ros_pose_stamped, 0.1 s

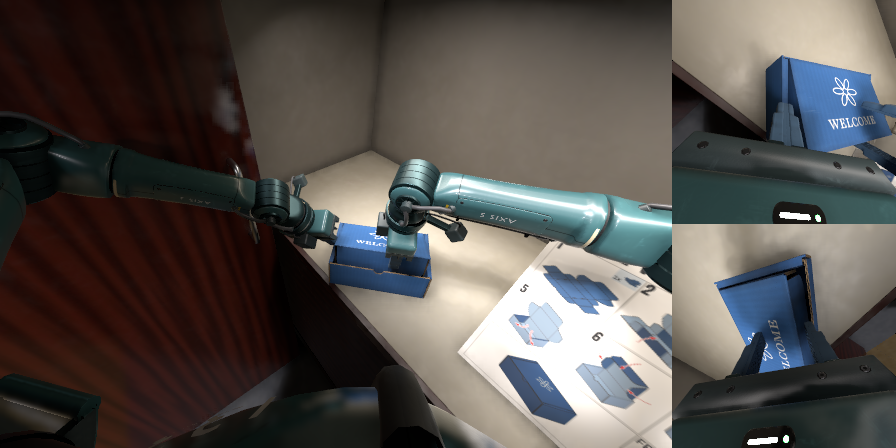R 500 -32 110, 29 0 -96, -96 1 -29, 56. L 523 110 89, 44 -40 -80, -20 -92 35, 0. Base. Head 12 42. Camera 108 16 523, 73 15 -67, 20 -98 0
right_pose: {position: {x: 0.4996, y: -0.0319, z: 0.1099}, orientation: {x: -0.698, y: 0.702, z: -0.103, w: 0.102}}
right_gripper: {position: 0.0558}
left_pose: {position: {x: 0.5225, y: 0.1098, z: 0.0892}, orientation: {x: 0.948, y: -0.055, z: 0.245, w: 0.196}}
left_gripper: {position: 0.0000}
base: {forward: 0.0000, left: 0.0000, turn_left: 0.000}
head: {pan: 0.201, tilt: 0.739}

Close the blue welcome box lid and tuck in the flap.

right_pose: {position: {x: 0.5035, y: -0.0313, z: 0.1049}, orientation: {x: -0.697, y: 0.702, z: -0.105, w: 0.104}}
right_gripper: {position: 0.0552}
left_pose: {position: {x: 0.5221, y: 0.1112, z: 0.0753}, orientation: {x: 0.952, y: -0.053, z: 0.236, w: 0.188}}
base: {forward: 0.0000, left: 0.0001, turn_left: 0.000}
